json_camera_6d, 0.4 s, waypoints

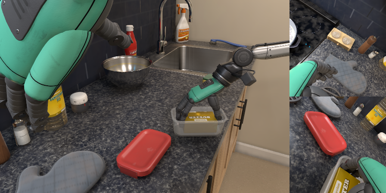R 164 77 701, 3 90 43, -100 3 0, 96, tips 14 -13 122, 21 101 125, 4 100 125, -12 100 121, -28 106 101. L -74 -32 255, 13 25 96, 86 -52 1, 96, tips 15 12 123, 21 -106 124, 4 -106 125, -13 -107 122, -28 -104 102. Camera 429, -3 -89 -45
{"right": {"position": [0.164, 0.077, 0.701], "rotation": [0.008, 0.425, -0.905, -1.000, 0.028, 0.004], "gripper": 0.096, "thumb": [0.014, -0.013, 0.122], "index": [0.021, 0.101, 0.125], "middle": [0.004, 0.100, 0.125], "ring": [-0.012, 0.100, 0.121], "little": [-0.028, 0.106, 0.101]}, "left": {"position": [-0.074, -0.032, 0.255], "rotation": [-0.498, -0.820, 0.281, 0.857, -0.516, 0.014], "gripper": 0.096, "thumb": [0.015, 0.012, 0.123], "index": [0.021, -0.106, 0.124], "middle": [0.004, -0.106, 0.125], "ring": [-0.013, -0.107, 0.122], "little": [-0.028, -0.104, 0.102]}}

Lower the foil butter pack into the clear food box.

{"right": {"position": [0.165, 0.084, 0.704], "rotation": [0.006, 0.427, -0.904, -1.000, 0.027, 0.006], "gripper": 0.084, "thumb": [0.013, 0.023, 0.127], "index": [0.021, 0.078, 0.128], "middle": [0.004, 0.090, 0.125], "ring": [-0.013, 0.093, 0.122], "little": [-0.028, 0.106, 0.101]}, "left": {"position": [-0.074, -0.032, 0.255], "rotation": [-0.499, -0.820, 0.281, 0.856, -0.516, 0.014], "gripper": 0.096, "thumb": [0.015, 0.012, 0.123], "index": [0.021, -0.106, 0.124], "middle": [0.004, -0.106, 0.125], "ring": [-0.013, -0.107, 0.122], "little": [-0.028, -0.104, 0.102]}}
